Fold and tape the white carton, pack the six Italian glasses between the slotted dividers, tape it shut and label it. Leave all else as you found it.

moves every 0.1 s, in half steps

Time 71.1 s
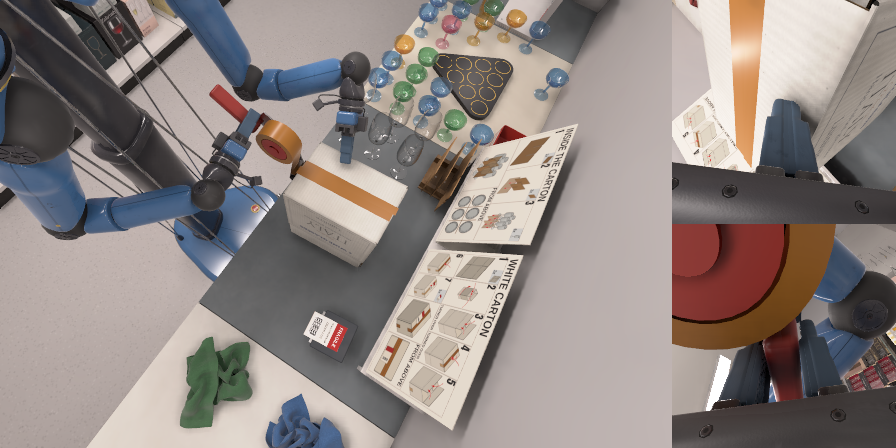C571 R463670378538493592454585525028e362680311 L523691359495566425534572561000e455685417

R512534493501502502500
R518508492506502511500
R521478488511500519500
R506470485511500519500
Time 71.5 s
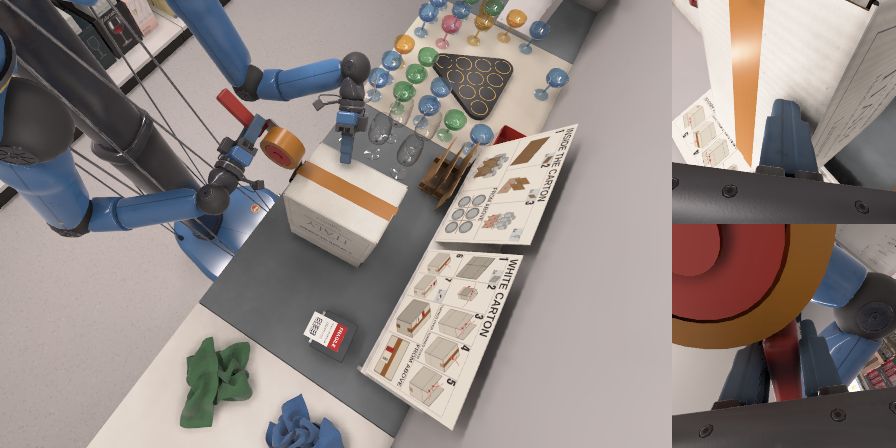C571 R466670376539492592445578531028e364681313 L523691359495566425534572561000e455685417

R482478485508500514500
R461484487
R450490489
R448492488
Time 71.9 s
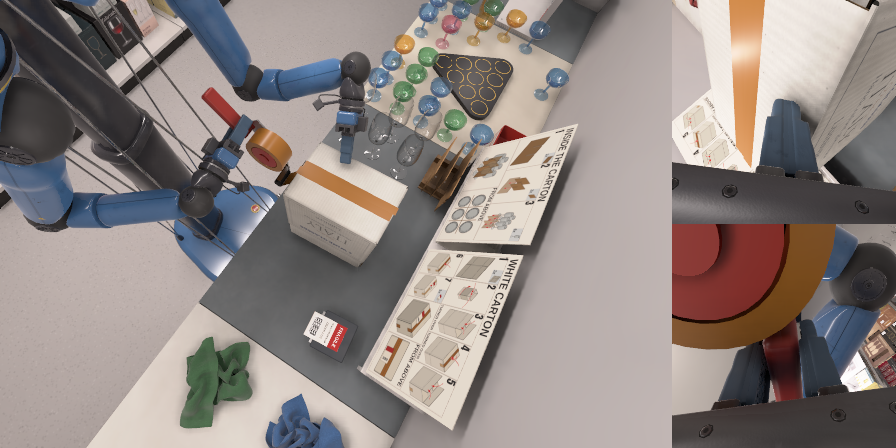C571 R457667373540491591441574533028e355676314 L523691359495566425534572561000e455685417

R446492489
R446494489
R448494488
R448492488
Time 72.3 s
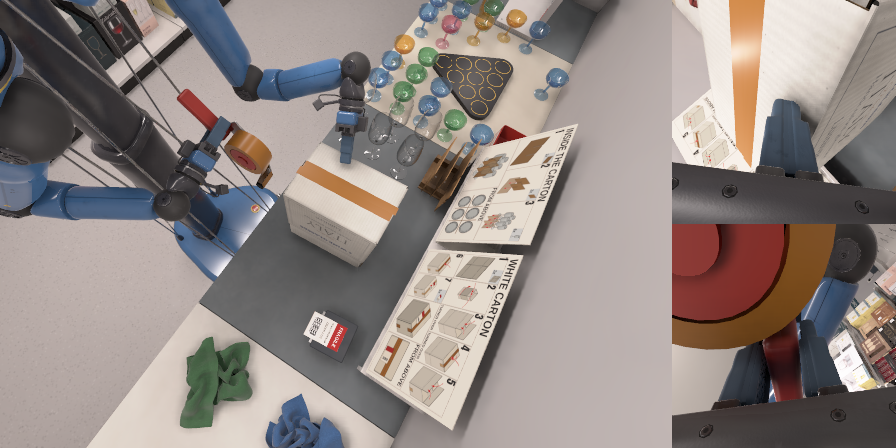C571 R444666370540491591441574533028e343667319 L523691359495566425534571561000e455685417

R451494490500498500500
R472496495
hold
hold
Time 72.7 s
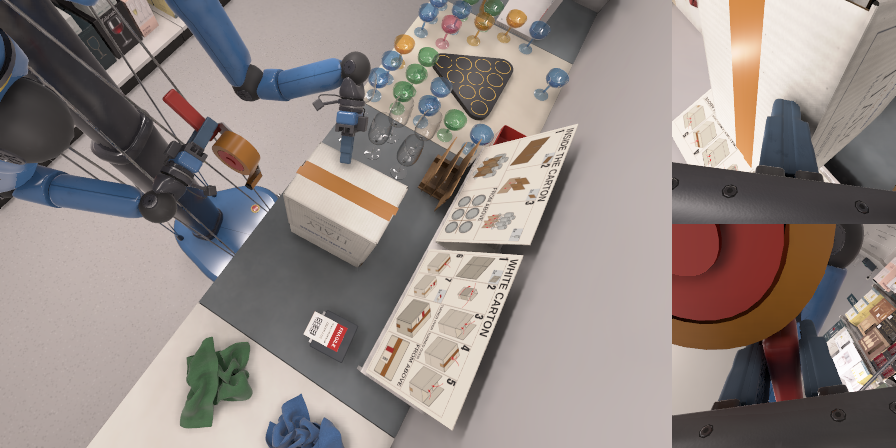C571 R438665369539492592440573532028e337661328 L523691359495566425534572561000e455685417

hold
hold
hold
R520480491511502508500 L500474500
R539462481524502519500 L500442500
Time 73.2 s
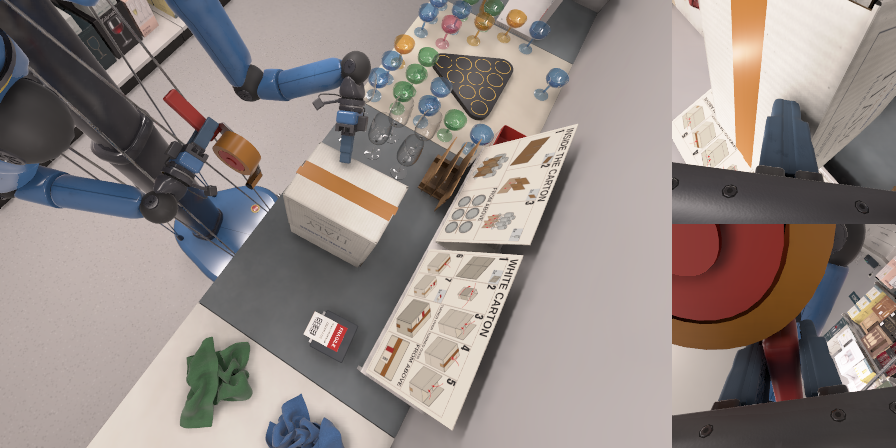C571 R440664368540489591438570535028e338663329 L523689359495567426534571561000e456684417

R547456477528502521500 L504452498
R545456478528502521500 L502482499
R543456479529500523500
R544456476529500523500
